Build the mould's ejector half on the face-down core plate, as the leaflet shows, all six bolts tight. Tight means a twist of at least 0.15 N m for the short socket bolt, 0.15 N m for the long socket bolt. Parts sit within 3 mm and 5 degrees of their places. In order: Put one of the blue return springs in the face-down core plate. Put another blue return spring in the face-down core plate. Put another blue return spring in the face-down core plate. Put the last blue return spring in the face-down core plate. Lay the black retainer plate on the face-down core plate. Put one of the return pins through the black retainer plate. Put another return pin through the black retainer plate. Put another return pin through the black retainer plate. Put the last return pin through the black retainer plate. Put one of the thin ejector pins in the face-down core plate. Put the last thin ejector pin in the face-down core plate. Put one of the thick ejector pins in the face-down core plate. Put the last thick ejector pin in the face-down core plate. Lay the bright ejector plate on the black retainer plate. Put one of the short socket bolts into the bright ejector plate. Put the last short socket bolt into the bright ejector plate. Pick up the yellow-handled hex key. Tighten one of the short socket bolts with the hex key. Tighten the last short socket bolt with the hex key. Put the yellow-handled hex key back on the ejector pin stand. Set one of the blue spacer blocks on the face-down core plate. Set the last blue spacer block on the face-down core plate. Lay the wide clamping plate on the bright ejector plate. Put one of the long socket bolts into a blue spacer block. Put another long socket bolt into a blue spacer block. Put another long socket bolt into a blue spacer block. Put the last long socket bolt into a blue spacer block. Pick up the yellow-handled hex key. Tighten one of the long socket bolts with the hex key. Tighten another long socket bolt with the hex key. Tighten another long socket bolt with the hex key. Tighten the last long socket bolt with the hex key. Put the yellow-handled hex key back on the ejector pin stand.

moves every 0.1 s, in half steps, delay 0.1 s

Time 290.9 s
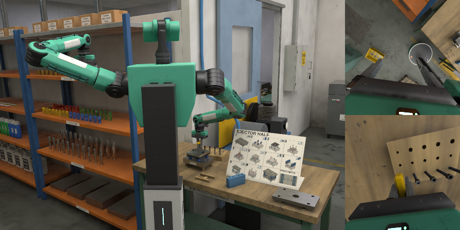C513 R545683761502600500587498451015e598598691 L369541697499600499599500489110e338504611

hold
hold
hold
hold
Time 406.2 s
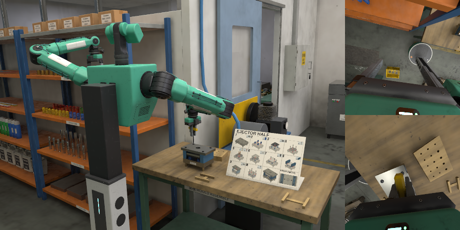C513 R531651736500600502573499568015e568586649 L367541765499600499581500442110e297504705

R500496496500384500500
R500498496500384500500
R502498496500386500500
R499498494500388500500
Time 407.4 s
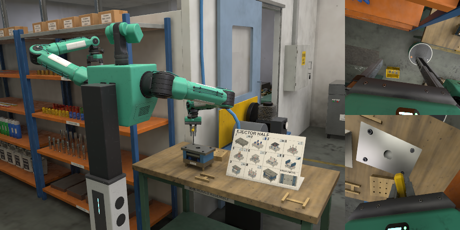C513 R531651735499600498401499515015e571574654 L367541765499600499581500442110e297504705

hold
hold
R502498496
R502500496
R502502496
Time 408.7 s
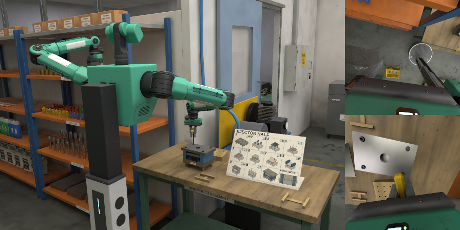C513 R531653735499600498409500542015e570576653 L367541765499600499581500442110e297504705

R500498498500616500500
R500498498500616500500
R500498498500616502500
R500498500500614500500
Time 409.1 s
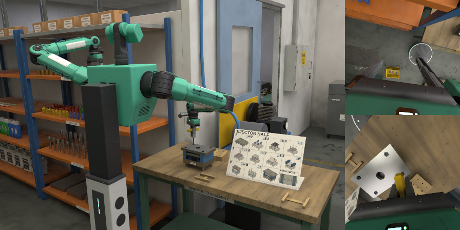C513 R531653735498600500473500596015e570581652 L367541765499600499581500442110e297504705

R502498500500614500500
R502498498500614500500e491530491
R502498498502614500500
R502498498500614500500
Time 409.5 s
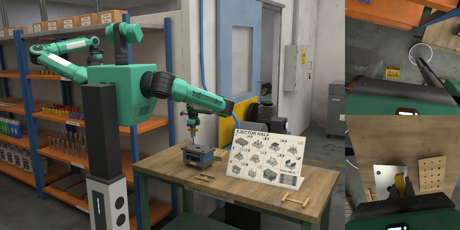C513 R531653736498600501556500583015e568586650 L366541765499600499581500442110e297504705

R502498498500614500500
R504498498500616500500
R504498498500616500500
R504498496500616500500
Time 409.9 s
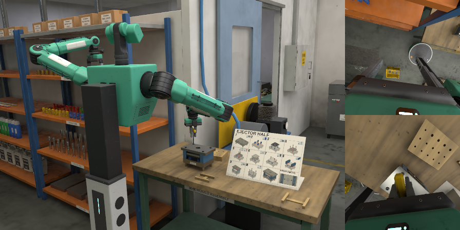C513 R532653736500600502600500500015e565594648 L366541765499600499581500442110e297504705

R502498496500614498500
R502498496500616500500
R502498496500616500500
R502498496500616500500
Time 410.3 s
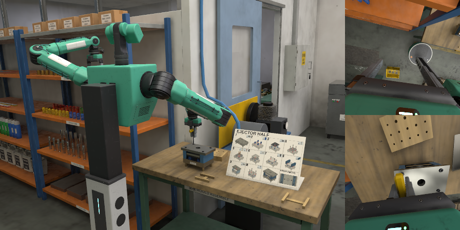C513 R532653735502600501573499432015e562598647 L367541765499600499581500442110e297504705

R502498496500614500500
R502498496500614500500e470538497
R501498494500614500500
R499498494500614500500
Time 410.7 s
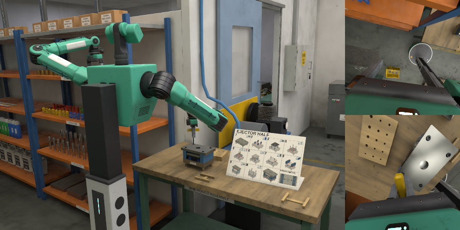C513 R532653735502600499494499400015e557606647 L367541765499600499581500442110e297504705

R500498496500608500500
R500498496500566500500
R500498496500524500500
hold
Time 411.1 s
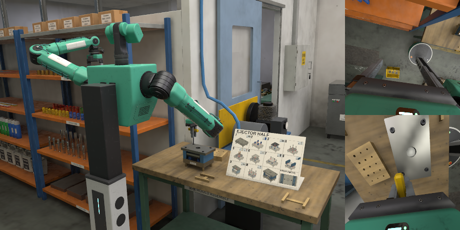C513 R532653735501600498429499429015e551612646 L366541765499600499581500442110e297504705

hold
R500496496500486500500
R500492496500474498500
R500490496500478500500
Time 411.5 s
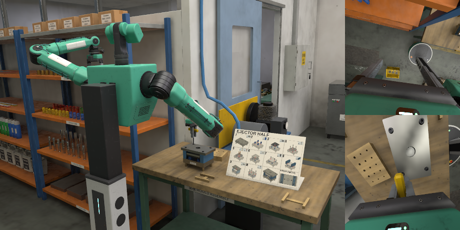C513 R532653735501600498432499427015e552612646 L367541765499600499581500442110e297504705

R502488496500478500500
R502492498500446500500
R502494500500408500500
R500496502500390500500
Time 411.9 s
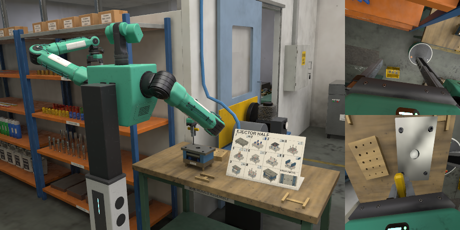C513 R532651735502600498454499411015e554609647 L366541765499600499581500442110e297504705

R500496500502384500500
R500498498502386500500
R500498498500386500500
R500498500500386500500
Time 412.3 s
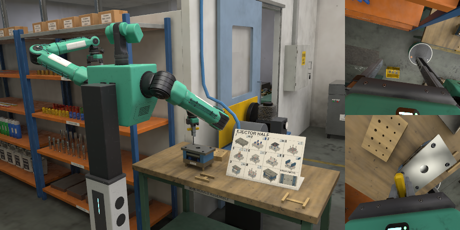C513 R532651735503600501546499411015e562599647 L367541765499600499581500442110e297504705

R498498500500386502500
R498498498500384500500
R500498498502386500500
R500496498502386500500
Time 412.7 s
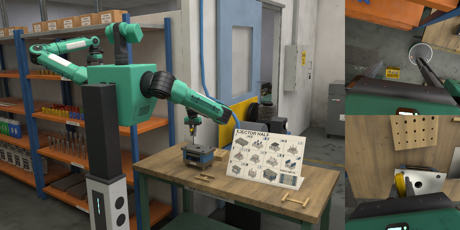C513 R532651736502600502595499467015e565594648 L367541765499600499581500442110e297504705

R498496496500388500500
R498498496500386500500
R498498496500384500500
R500498496500386502500
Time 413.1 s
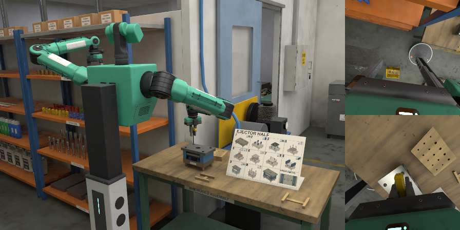C513 R531651736500600502586499551015e568588649 L367541765499600499581500442110e297504705

R500498496500386502500
R500498496502384500500
R499498494502386500500
R501496494500386500500
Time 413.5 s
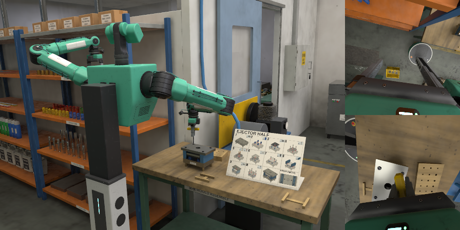C513 R531651736497600501517499599015e569582650 L367541765499600499581500442110e297504705

R501498494500384500500
R500498496500384500500
R502498496500386500500
R504496496500386500500
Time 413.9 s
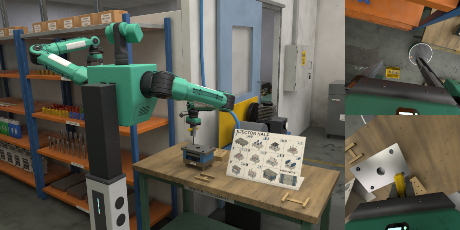C513 R531651735497600498436499577015e570578652 L367541765499600499581500442110e297504705

R504498496502394500500
R502498498502434500500
hold
R500500496500496500500
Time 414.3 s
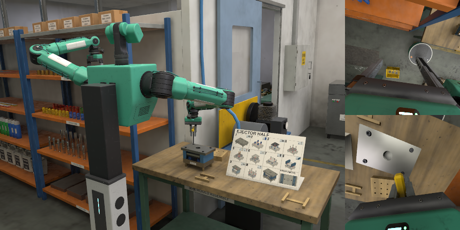C513 R531651735499600497401499515015e571574654 L367541765499600499581500442110e297504705

hold
hold
R502500496
R502504496
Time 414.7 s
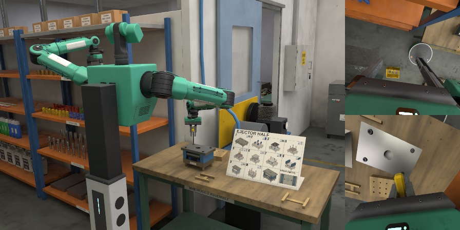C513 R531651735499600497401499514015e571574654 L367541765499600499581500442110e297504705

R502506498
R500506498500502500500
R500504498500516500500
R498502498500534498500
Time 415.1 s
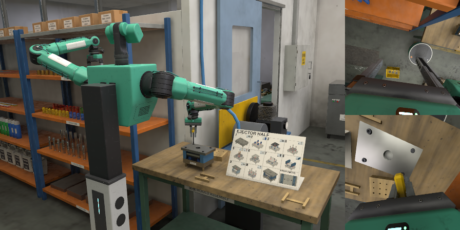C513 R531653735499600497401499517015e570575654 L367541765499600499581500442110e297504705

R498498498500568500500
R498498498500600500500
R498498498500612502500
R500498498500614502500
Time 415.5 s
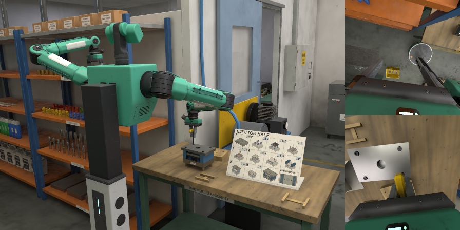C513 R531653735498600498434500575015e570579653 L367541765499600499581500442110e297504705

R500498500500616502500
R500498500500616500500e493528491
R500498500500614500500
R502498500500616500500
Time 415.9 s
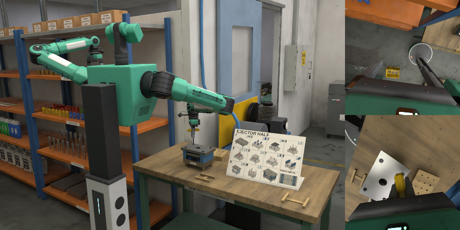C513 R531653735497600500504500600015e569583651 L367541765499600499581500442110e297504705

R502498500500614502500
R502498498500614500500
R502498498500616500500
R502498498500616500500
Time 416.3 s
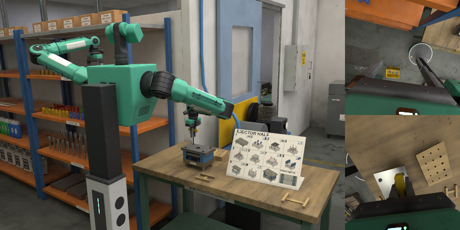C513 R531653736498600502579500561015e568588649 L367541765499600499581500442110e297504705

R504498498500614500500
R504498496500614500500
R504498496500616500500
R502498496500616500500
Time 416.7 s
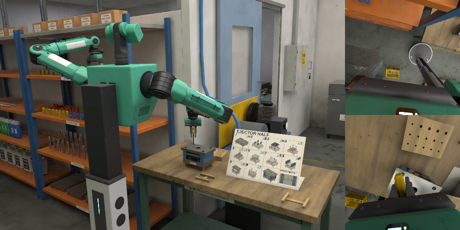C513 R532653736501600503598500479015e565593647 L366541765499600499581500442110e297504705

R502498496500614500500
R501498494500614500500
R501498494500616500500e474538499
R501498494500614500500
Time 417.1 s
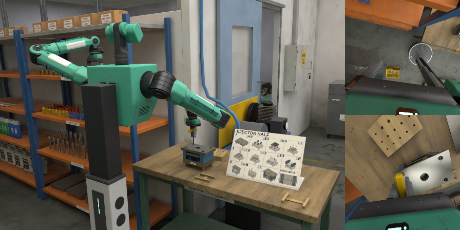C513 R532653735503600501547499412015e561600647 L367541765499600499581500442110e297504705

R501498494500614502500
R499498494500616502500
R500498496500616500500
R500498496500606500500
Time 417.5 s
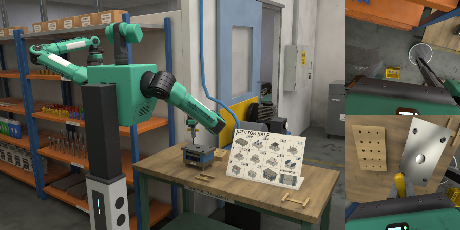C513 R532653735503600498463500407015e555608646 L367541765499600499581500442110e297504705

R500498496500568502500
R500498496500524500500
R500498496500504500500
hold
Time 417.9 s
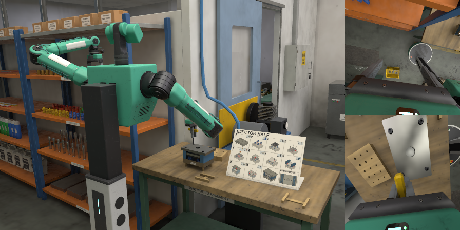C513 R532653735502600497429500430015e551612646 L367541765499600499581500442110e297504705

R500498496500498500500
R500496498500486500500
R502492498498474500500
R502490496500478500500
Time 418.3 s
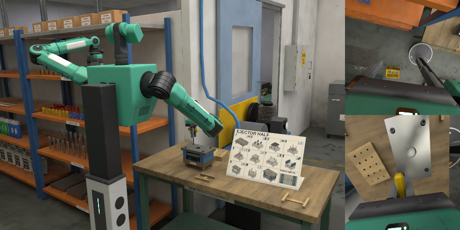C513 R532653735502600497434499425015e552612646 L367541765499600499581500442110e297504705

R500490496500480500500
R500492498500446500500
R502494500500408500500
R502496500500390500500
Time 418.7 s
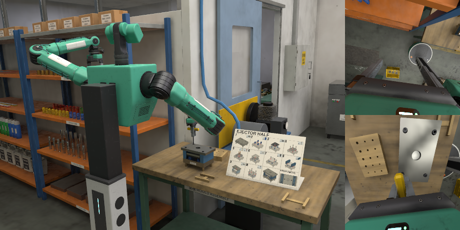C513 R532651735503600497463499407015e554609647 L366541765499600499581500442110e297504705

R502498500502386500500
R500498500502386500500
R498498500500386500500
R498496500500386500500
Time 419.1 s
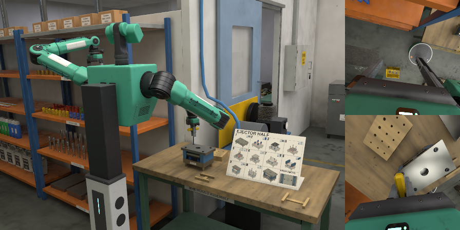C513 R532651735504600501546499411015e560601647 L367541765499600499581500442110e297504705

R498496500500384502500
R500498498500384502500
R500498498502386500500
R498498498502388500500
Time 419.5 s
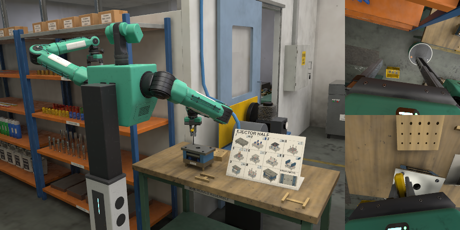C513 R532651736501600503598499478015e565594648 L367541765499600499581500442110e297504705

R498498496500386500500
R498498496500386500500
R498496496500386500500
R498498496500386500500
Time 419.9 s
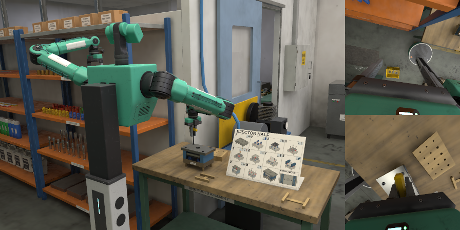C513 R531651736499600503580499560015e568588649 L367541765499600499581500442110e297504705

R499498494500384500500
R501498494500386500500
R499498494500386502500
R500498496500386502500
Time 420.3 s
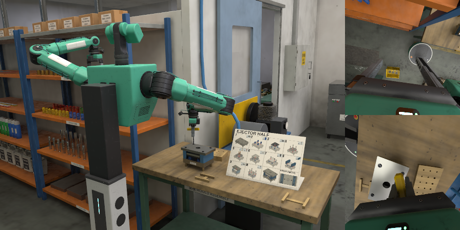C513 R531652735497600500506500600015e569583650 L367541765499600499581500442110e297504705

R501498494500386500500
R501496494502386500500
R501498494502386500500
R504498496500386500500
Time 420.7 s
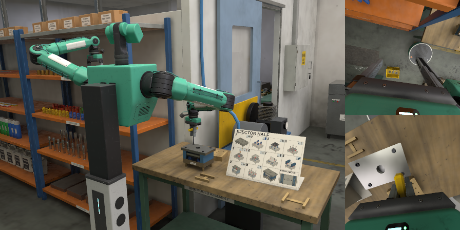C513 R531651735497600498428499570015e570578652 L367541765499600499581500442110e297504705

R504498498500392500500
R502498498500434500500
R500498496500476500500
R500498496
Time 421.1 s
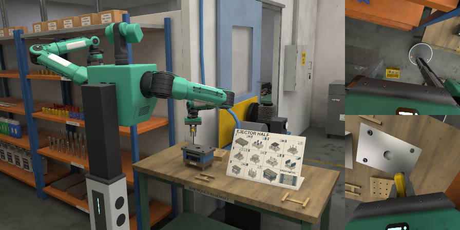C513 R531651735499600496401499515015e570575654 L367541765499600499581500442110e297504705

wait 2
R502502498
R502506498
R500506496
R500506496502502500500
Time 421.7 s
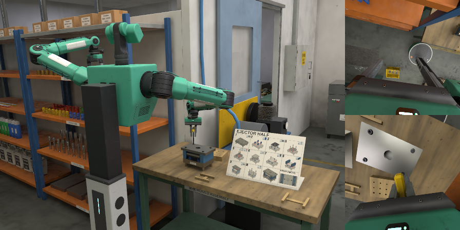C513 R532652735499600496401499515015e570575655 L367541765499600499581500442110e297504705

R500504496502514500500
R500500498500534500500
R498498498498568500500
R498498498500600500500
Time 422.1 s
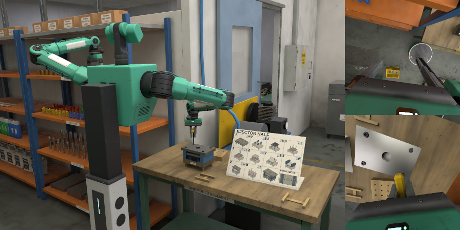C513 R531653735498600497404499527015e570576654 L367541765499600499581500442110e297504705

R498498498500612500500
R500498500500614502500
R500498500500614502500e495528489
R500498500500614500500
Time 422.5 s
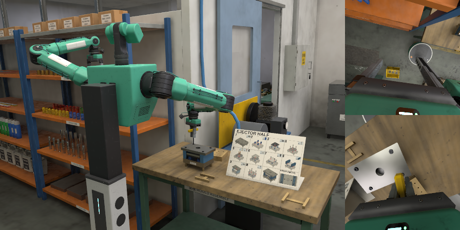C513 R531653735496600499461500592015e569582651 L367541765499600499581500442110e297504705

R500498500500616500500
R502498500500616500500
R502498500500616500500
R502498500500612500500
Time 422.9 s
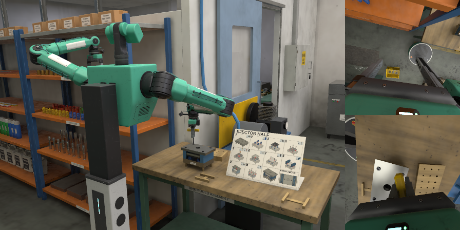C513 R531653736497600501537500593015e568585650 L367541765499600499581500442110e297504705

R504498498500612500500
R504498498502614500500
R504498498500614500500
R504498498500616500500
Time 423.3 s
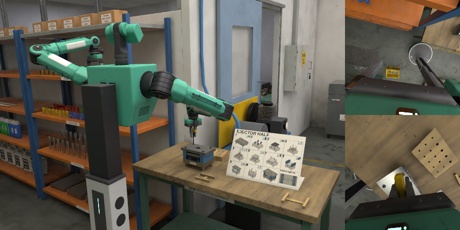C513 R531653736499600504594500534015e567591648 L367541765499600499581500442110e297504705

R504498496500616500500
R504498496500616500500
R502498496500614500500e476536501
R501498494500616500500
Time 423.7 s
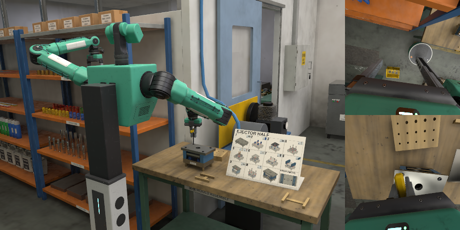C513 R532653736502600503586499450015e564597647 L367541765499600499581500442110e297504705

R501500494500614500500
R501500494500614500500
R501500494500614500500
R499500494500614502500
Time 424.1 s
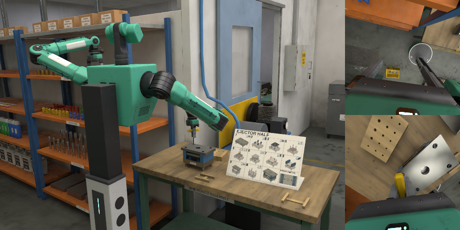C513 R532653735504600500516499401015e558604647 L366541765499600499581500442110e297504705

R499500494500616502500
R499500494500608500500
R500500496500568500500
R500500496500524500500
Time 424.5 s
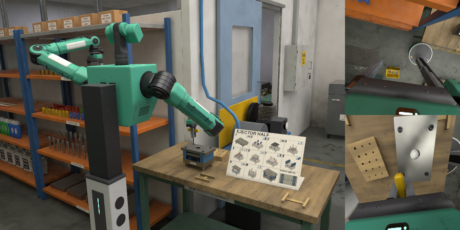C513 R532654735503600497437499422015e552612646 L367541765499600499581500442110e297504705

hold
hold
R502496498500486500500
R502492498500474500500
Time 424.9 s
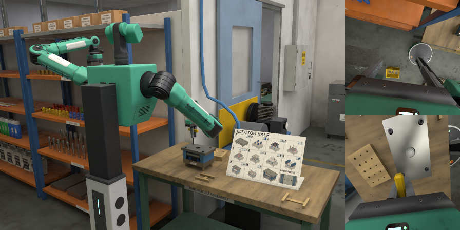C513 R532654734502600497429499429015e551613646 L367541765499600499581500442110e297504705

R502490498500478500500
R500490498500478498500
R500492498500446498500
R502494500500408500500
